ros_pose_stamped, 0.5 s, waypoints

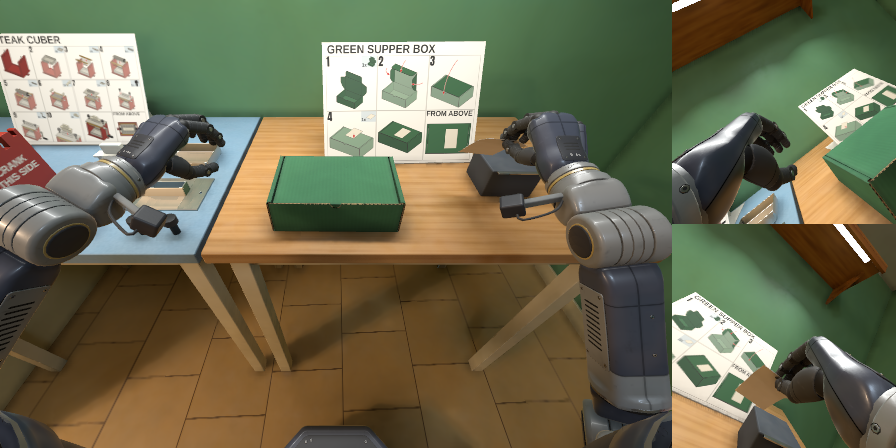R 556 -314 1041, 87 -1 -49, 49 -1 87, 0, tips 15 42 124, 21 54 125, 4 52 125, -12 49 121, -28 50 109. L 519 211 1036, 73 -30 -62, -57 23 -79, 27, tips 15 -26 125, 21 -68 125, 4 -68 125, -13 -69 121, -27 -71 109. Base. Head 0 45. Camera 114 0 1271, 71 0 -71, 0 -100 0
right_pose: {position: {x: 0.5557, y: -0.3139, z: 1.0408}, orientation: {x: 0.614, y: 0.606, z: 0.357, w: 0.359}}
right_gripper: {position: 0.0000}
right_thumb: {thumb_x: 0.0150, thumb_y: 0.0421, thumb_z: 0.1239}
right_index: {index_x: 0.0209, index_y: 0.0537, index_z: 0.1253}
right_middle: {middle_x: 0.0036, middle_y: 0.0525, middle_z: 0.1254}
right_ring: {ring_x: -0.0122, ring_y: 0.0488, ring_z: 0.1213}
right_little: {little_x: -0.0278, little_y: 0.0504, little_z: 0.1092}
left_pose: {position: {x: 0.5191, y: 0.2110, z: 1.0359}, orientation: {x: -0.504, y: 0.744, z: -0.364, w: 0.243}}
left_gripper: {position: 0.0273}
left_thumb: {thumb_x: 0.0151, thumb_y: -0.0256, thumb_z: 0.1245}
left_index: {index_x: 0.0209, index_y: -0.0679, index_z: 0.1250}
left_middle: {middle_x: 0.0042, middle_y: -0.0679, middle_z: 0.1251}
left_ring: {ring_x: -0.0128, ring_y: -0.0685, ring_z: 0.1214}
left_little: {little_x: -0.0274, little_y: -0.0708, little_z: 0.1095}
base: {forward: 0.0000, left: 0.0000, turn_left: 0.000}
head: {pan: -0.001, tilt: 0.785}

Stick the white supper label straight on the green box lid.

right_pose: {position: {x: 0.5568, y: -0.1895, z: 1.0438}, orientation: {x: 0.612, y: 0.603, z: 0.360, w: 0.365}}
right_thumb: {thumb_x: 0.0160, thumb_y: 0.0501, thumb_z: 0.1209}
right_index: {index_x: 0.0205, index_y: 0.0477, index_z: 0.1231}
right_middle: {middle_x: 0.0041, middle_y: 0.0490, middle_z: 0.1236}
right_ring: {ring_x: -0.0122, ring_y: 0.0486, ring_z: 0.1212}
right_little: {little_x: -0.0278, little_y: 0.0503, little_z: 0.1092}
left_pose: {position: {x: 0.5190, y: 0.2108, z: 1.0359}, orientation: {x: -0.504, y: 0.744, z: -0.365, w: 0.243}}
left_gripper: {position: 0.0276}
left_thumb: {thumb_x: 0.0152, thumb_y: -0.0253, thumb_z: 0.1246}
left_index: {index_x: 0.0209, index_y: -0.0677, index_z: 0.1252}
left_middle: {middle_x: 0.0041, middle_y: -0.0680, middle_z: 0.1251}
left_ring: {ring_x: -0.0128, ring_y: -0.0684, ring_z: 0.1214}
left_little: {little_x: -0.0275, little_y: -0.0706, little_z: 0.1095}
base: {forward: 0.0000, left: -0.0002, turn_left: 0.000}
